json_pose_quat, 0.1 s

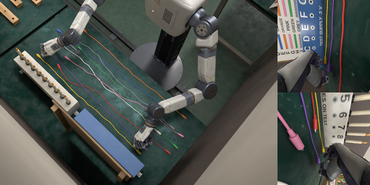R 625 -427 24, 8 -74 -67, 100 9 3, 8, tips 18 31 106, 18 63 107, 6 44 74, -10 40 66, -21 39 59. L 651 393 23, 30 68 -67, -92 39 -2, 7, tips 18 -31 106, 18 -63 107, 6 -44 74, -10 -40 65, -21 -39 59. Base. Camera 933 434 1490, -31 -18 -93, -68 73 9
{"right": {"position": [0.625, -0.427, 0.024], "rotation": [0.309, 0.620, 0.670, -0.266], "gripper": 0.008, "thumb": [0.018, 0.031, 0.106], "index": [0.018, 0.063, 0.107], "middle": [0.006, 0.044, 0.074], "ring": [-0.010, 0.040, 0.066], "little": [-0.021, 0.039, 0.059]}, "left": {"position": [0.651, 0.393, 0.023], "rotation": [0.344, -0.508, 0.760, 0.215], "gripper": 0.007, "thumb": [0.018, -0.031, 0.106], "index": [0.018, -0.063, 0.107], "middle": [0.006, -0.044, 0.074], "ring": [-0.010, -0.040, 0.065], "little": [-0.021, -0.039, 0.059]}, "base": [0.000, 0.000, 0.000]}

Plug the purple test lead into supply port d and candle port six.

{"right": {"position": [0.626, -0.427, 0.010], "gripper": 0.005, "thumb": [0.018, 0.034, 0.105], "index": [0.018, 0.060, 0.106], "ring": [-0.010, 0.040, 0.065], "little": [-0.020, 0.039, 0.059]}, "left": {"position": [0.652, 0.392, 0.010], "rotation": [0.344, -0.509, 0.759, 0.217], "gripper": 0.004, "thumb": [0.018, -0.035, 0.105], "index": [0.018, -0.060, 0.106], "middle": [0.006, -0.044, 0.073], "ring": [-0.010, -0.040, 0.064], "little": [-0.021, -0.039, 0.058]}}
